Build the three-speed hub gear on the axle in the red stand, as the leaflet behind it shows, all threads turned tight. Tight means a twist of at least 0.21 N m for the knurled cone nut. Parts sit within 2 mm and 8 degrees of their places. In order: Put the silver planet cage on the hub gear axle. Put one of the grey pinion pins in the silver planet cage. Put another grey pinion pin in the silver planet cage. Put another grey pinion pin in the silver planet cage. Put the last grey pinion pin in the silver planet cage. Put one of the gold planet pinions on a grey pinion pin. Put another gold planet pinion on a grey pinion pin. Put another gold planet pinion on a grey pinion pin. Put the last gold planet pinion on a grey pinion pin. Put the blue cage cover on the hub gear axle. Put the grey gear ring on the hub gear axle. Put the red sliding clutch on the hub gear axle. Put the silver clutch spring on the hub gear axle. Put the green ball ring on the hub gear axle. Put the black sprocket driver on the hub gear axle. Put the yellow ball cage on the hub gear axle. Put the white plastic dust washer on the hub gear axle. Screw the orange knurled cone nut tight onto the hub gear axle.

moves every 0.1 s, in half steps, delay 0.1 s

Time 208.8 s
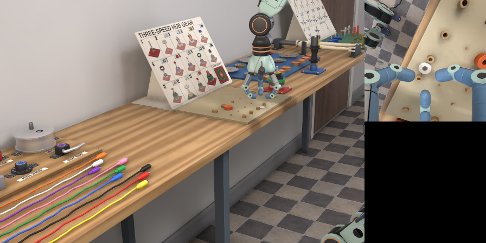C519 R560628666500600500420500560035t500474632i522513633m478513633e607494648

R500534500t500502499i498499499m503498499
R499534498t500500501i501500501m499500501
R500526500
R500516500t500504501i497498501m504498501
R500506500t500505500i496498500
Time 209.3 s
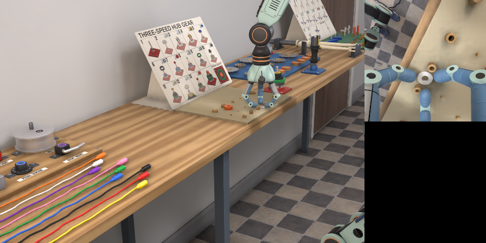C519 R560636666500600500420500560031t500476633i520512632m480512632e602499651

R502504499t500505500i496498500m505497500
Rt500504500i495498500m505497500
Rt500503500i496498500m504497500
Rt500498500i501500500m502498500
Rt500501498i497498497m503498497
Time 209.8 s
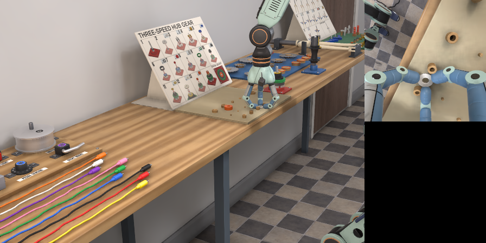C519 R560637666500600500420500560020t500482633i516510633m485510633e602499651

Rt500503497i495497496m505496496
Rt500503498
R499498498
R499490498
R500476500
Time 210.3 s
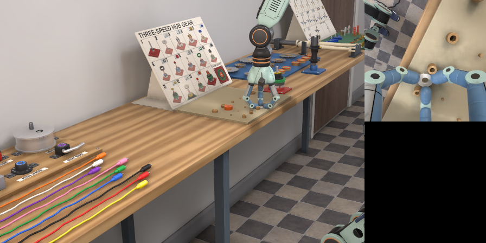C519 R560637666500600500420500560019t500481632i516509632m486509632e602499650

R504452505i496498498
R506432513t500502499m503498498
R515418539i497498499
R528418569t500503499i496498498m503497498
R538432591m504497498
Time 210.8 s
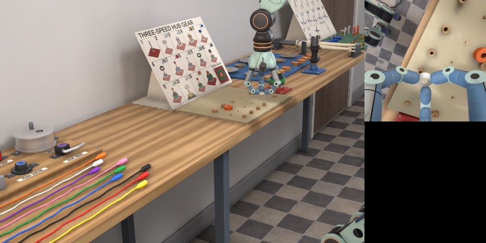C519 R561623670500600500420500560019t500481632i516509632m486509632e611491648

R544448604499500498500t500504498i495497497
R544462612m504497497
R545474616
R546488614
R543496610
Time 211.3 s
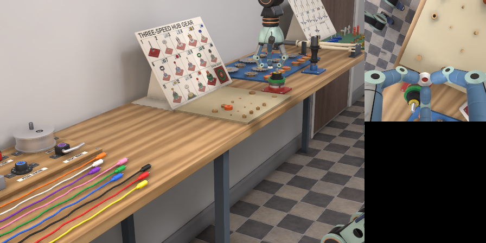C519 R573609699500600499420501560019t500481632i516509632m486509632e622488655

R536508594
R531516574
R519518547
R508518523t500503498i496498498m503497498
R502512508
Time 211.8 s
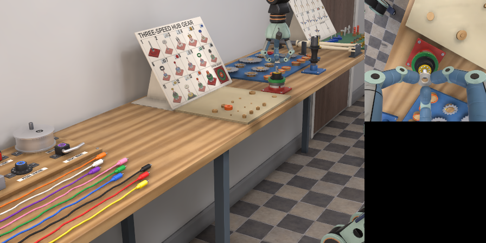C519 R583611722500600499420501560019t500481632i516509632m486509632e622494667

Ri497498498m502498498
Rm502498499
hold
hold
R498508501
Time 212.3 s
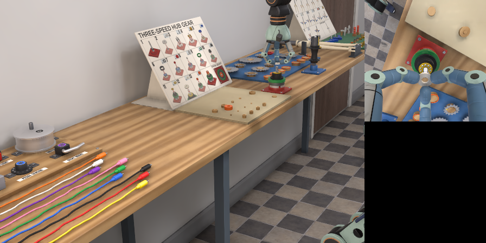C519 R583613723500600500420500560019t500482632i515509632m485509633e622495667

R498518501
R499526502
R500530500
R500526500
R500518500
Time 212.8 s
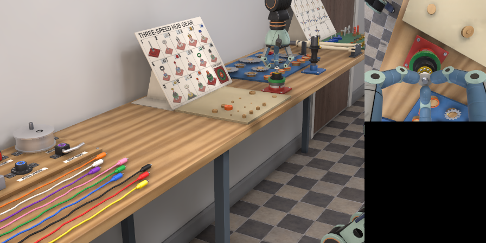C519 R583618723500600500420501560019t500482632i515509632m485509633e620497669

R500508500
hold
R500500500
hold
Rt500502499i498499499m502499499
Rt500501500i499500500m501500500
Rt500499500i501501500m499501500
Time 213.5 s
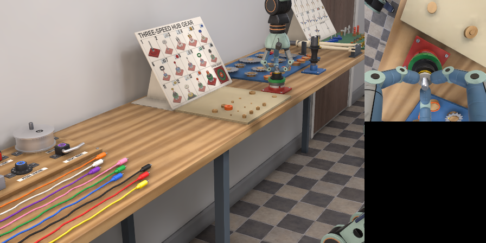C519 R583620723500600500420500560019t500482632i515509632m485509633e620498670

Rt500496500i503502500m497502500
Rt500494500i505503500m494503500
Rt500496500
hold
hold
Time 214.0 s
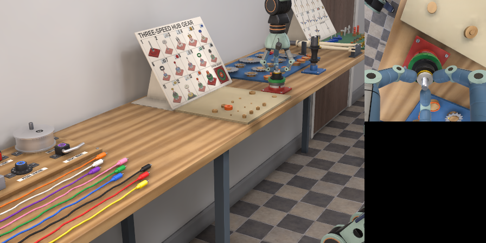C519 R583620723500600500420500560029t500477632i519511632m481511633e620498670

hold
hold
R497488497
R491474490500496500500t500497500i503502500m497502500
R475468472500482500500
R457468452500468500500
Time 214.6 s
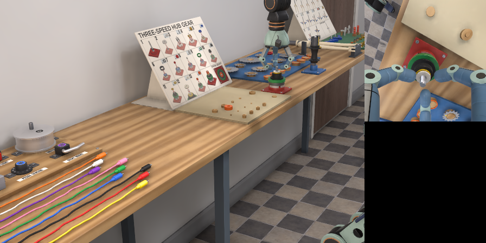C519 R581616721500600500418500557034t500475632i522513633m478513633e620497669

R442478433500454500500
R435490425500444500500
R433500423498440501500
R430506422498440501500
R430512422500438500500
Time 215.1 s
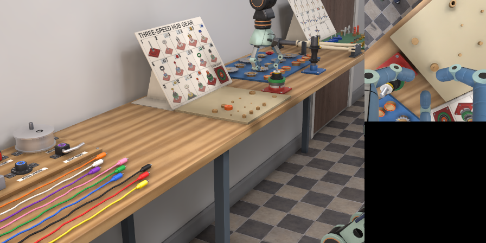C519 R564613702500600500401500512038t500473632i523514633m477514633e616493660

R433516423500440500500
R432518421498440501500
R432522421498440501500
R433526425499442502500
R436530426501444502500
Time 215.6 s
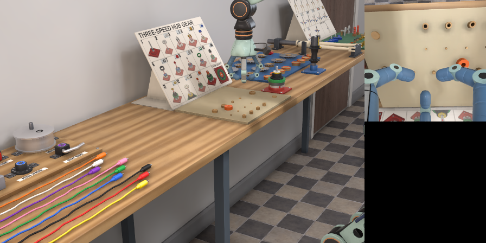C519 R545618680501600500411501455038t500473632i523514633m477514633e606497653

R441534431500450500500
R451534443498460501500
R467530464499476502500
R483524482501490502500
R494512493
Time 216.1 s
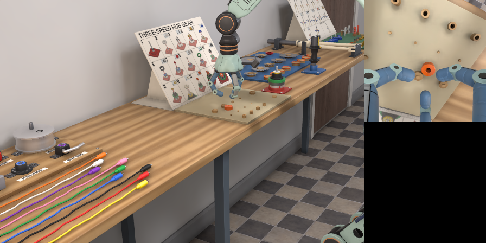C519 R532627666500600500433500426038t500473632i523514633m477514633e595504648

R498504499
R500500500498500501500
hold
R502500499500500500500
hold
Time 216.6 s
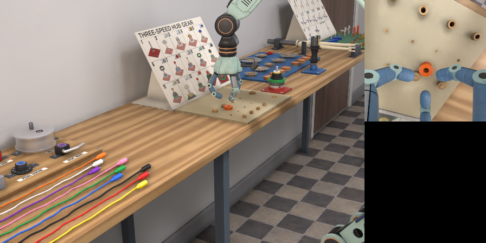C519 R532628665500600500433500425038t500473632i523514633m477514633e593505648

R500502500
R500516500
R500530500
R500536500
R498534501
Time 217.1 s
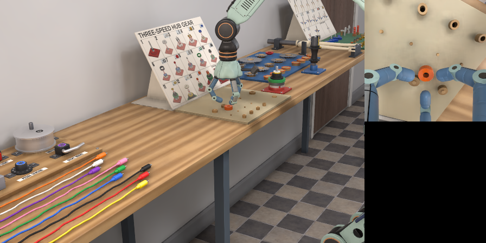C519 R532632665500600500433500426038t500473632i523514633m477514633e592507648

R500526500
R500514500t500506500i496497500m505497500
R500508500
Rt500505500i496497500m505497500
Rt500503500i495498500m505497500
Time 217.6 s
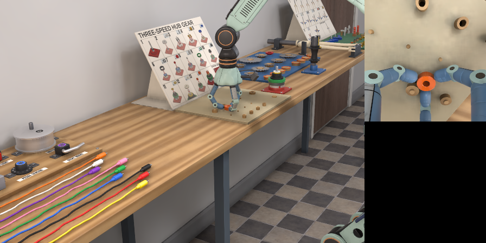C519 R532637665500600500433500426028t500479632i520511633m481511633e589511649

Rt500502500i495498500m505497500
Rt500498500i499500500m502498500
Rt500501498i496498497m504498497
Rt500505497i492495495m508496494
Rt500507496i489494493m511494492
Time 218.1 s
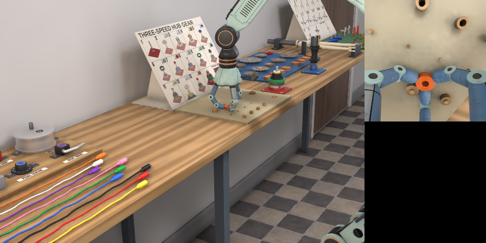C519 R532637665500600500433500426024t500479632i518510632m484509633e589511649

hold
R500490500
R502476499m510495494
R507458504500498500500
R514442515500494500500
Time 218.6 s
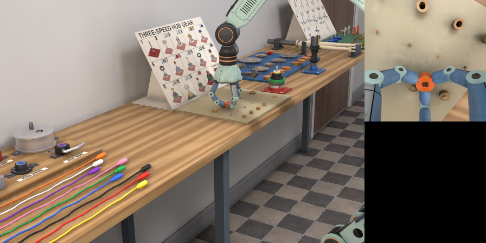C519 R532632665500600500434500425022t500480631i517510632m484508632e592507648

R531432535500484500500
R546434554499472498500
R558444567499464498500
R565454575500458500500
R567464577500456500500
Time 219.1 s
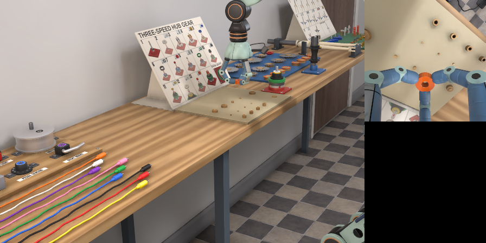C519 R544617678500600500453500412022t500480631i517510632m484508632e603498651

R568470579499454498500
R568476579501454498500
R570482578502454499500
R570486578500454500500
R570490580500452500500
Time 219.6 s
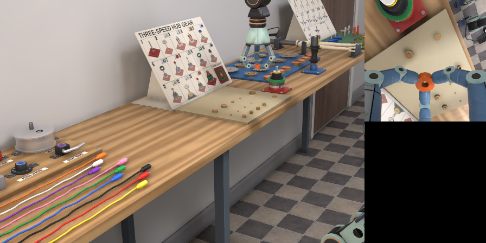C519 R565609702500600499499499400022t500480631i517510632m484508632e617492658

R567496577502454499500
R564500574501458498500
R556506565501464498500
R544512552502474499500
R528516532502486499500
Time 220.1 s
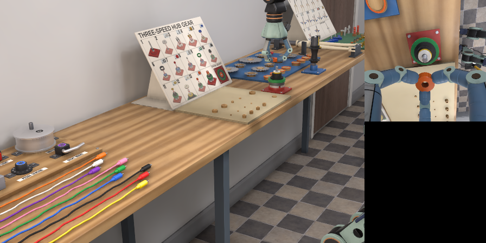C519 R580610720500600499532499405022t500480631i517510632m484508632e621493664

R514516515502494499500
R505510505
hold
hold
R498508499
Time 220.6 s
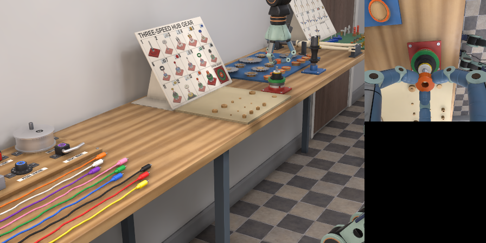C519 R583612723500600500537500407022t500480631i517510632m484508632e622494667

R498516499
R498522501
R500524500
R500520500
R500516500m510496495
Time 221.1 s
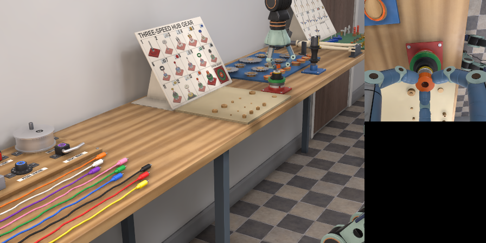C519 R583617722500600500537500407022t500480631i517510632m484508632e621496669

hold
hold
hold
R500500500500534500500t500507496i489494492m512495493
R500500500500572500500t500508495i487493491m513494492
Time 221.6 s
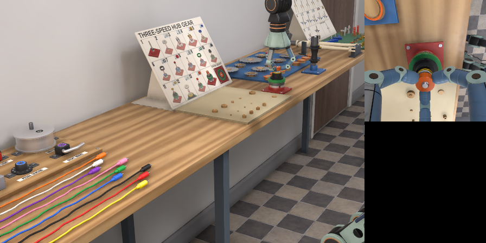C519 R583619722500600500533500406022t500480631i517510632m484509632e620497669

R500500500500596500500
R500500500500608500500
R500500500500614500500
R500500500500616500500
R500500500500618500500
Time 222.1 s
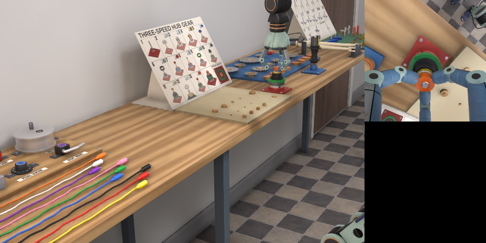C519 R583619723500600500441500419022t500480631i517510632m484509632e620497670

R500500500500618500500
R500500500500616500500
R500500500500616500500
R499500498500616500500
R499500498500618500500
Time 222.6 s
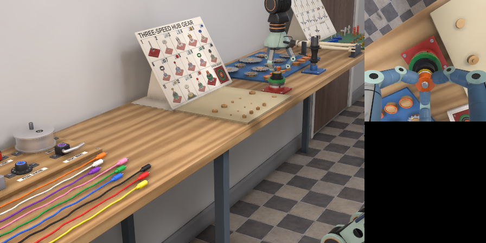C519 R583619723501600500404501528022t500480631i516510632m484509632e620497670

R499500498500616500500
R499500498501616502500
R499500498501616502500
R499500498500616500500
R498500499500616500500
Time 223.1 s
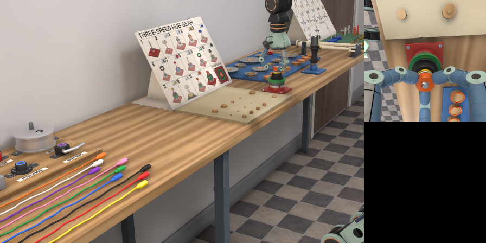C519 R583619723500600500472500596022t500481631i516510632m484509632e620497670

R498500499500616500500
R498500499500616500500
R498500499500614500500
R498500499500614500500
R498500501500616500500
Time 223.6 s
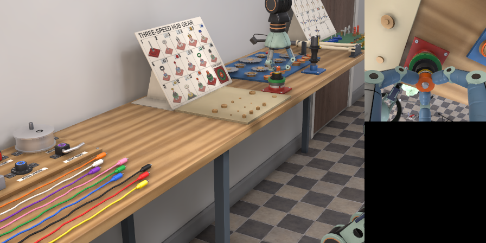C519 R583619723500600499573500568022t500481631i516510632m484509632e620497670

R498500501500618500500
R498500501502618499500
R498500501502616499500
R498500501500612500500
R498500501500588500500
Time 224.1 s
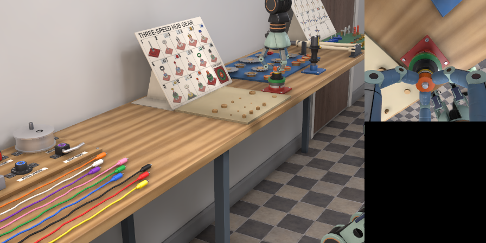C519 R583619722500600500594499465022t500481631i516510632m484509632e620497670

R498500501500562500500
R498500501500530500500
hold
hold
Rt500506497i490494494m511495494
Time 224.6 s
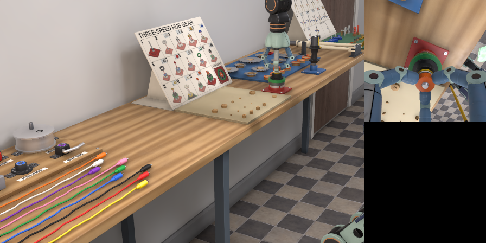C519 R583619722500600499573499432022t500481631i516510632m484509632e620497670

R498500501500494500500t500502499i496498498m504498498
R500498500500464500500t500499500i501500500m499500500
R501498502500432500500t500497500i503501500m497502500
R501500502500406500500t500497500
R500500500500390500500
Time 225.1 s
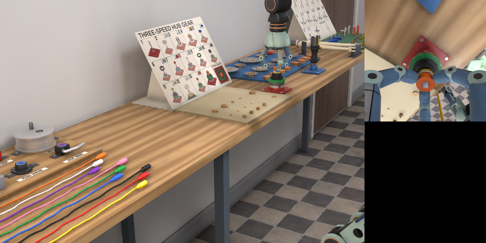C519 R583619723500600499592499462027t500478631i519511632m481510633e620497670

R500500500500384500500t500500499
R500500500500382500500t500501500m499501500
R500500500500384500500t500500501
R500500500500384500500
R500500500498382501500t500499501
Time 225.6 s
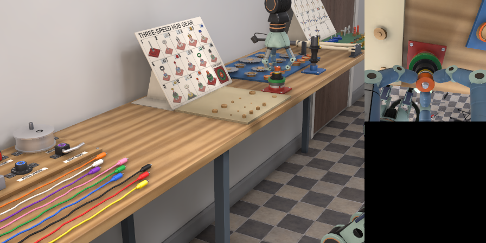C519 R583619723501600500576499565029t500478632i520511632m480511633e620497670

R500500500498382501500
R500500500500382500500
R500500500500382500500
R500500500500382500500
R500500500500384500500
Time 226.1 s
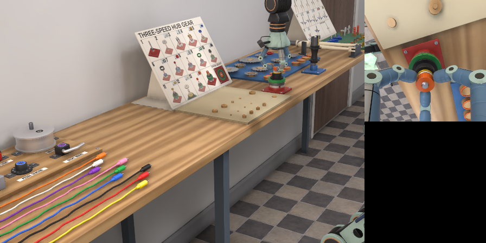C519 R583619723501600500474500597030t500477632i520511632m480512633e620497670

R500500500500382500500
R500500500500382500500
R500500500500382500500
R500500500500384500500
R500500500500382500500
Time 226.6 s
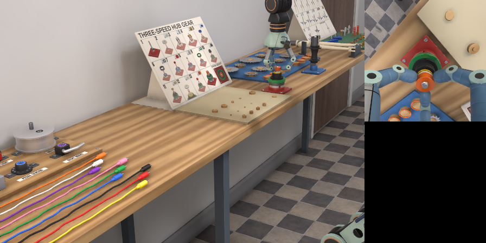C519 R583619723500600500402500519030t500477632i520511632m480512633e620497670

R500500500500382500500
R500500500500384500500
R500500500500382500500
R500500500500382500500
R500500500500382500500
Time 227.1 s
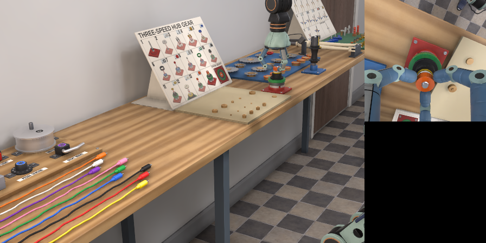C519 R583619723500600499449499414030t500477632i520511632m480512633e620497670

R500500500500382500500
R500500500502386499500t500505500i496498500m504498500
R500500500502412499500
R500500500500442500500m504497500
R500500500500470500500t500501499i498498498m502499498
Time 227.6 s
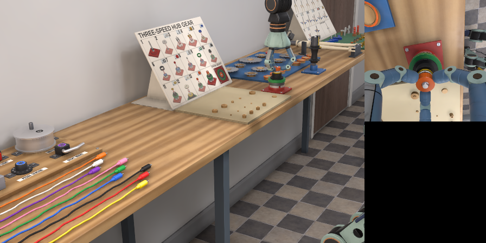C519 R583619723500600500536500407024t500480633i517511633m482510633e620497670

R500500500500498500500t500504497i493495495m508496495
R500500500500534500500t500508494i488492491m513494491
R500500500500568500500t500506496i491494494m510495494
R500498500500596500500
R500498500500610500500t500507496i490494493m510494493
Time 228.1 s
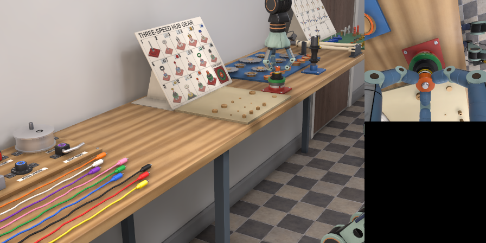C519 R583619723500600500504500400022t500481632i517509632m484509632e620497670

R500498500500616500500t500508495i488494492m511494492
R500498500500614500500t500509495i487493491m513493491
R500498500500616500500
R500498500500618500500
R500498500500616500500
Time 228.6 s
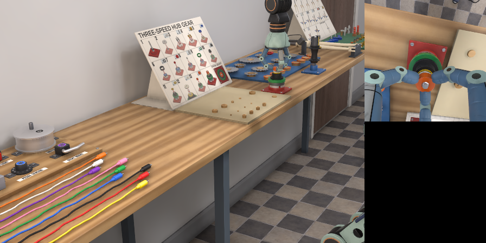C519 R583619723500600500408500461022t500481632i517509632m484509632e620497670

R500498500500618500500
R500498500500618500500
R500498500500616500500
R500498500500616500500
R498498501500618500500
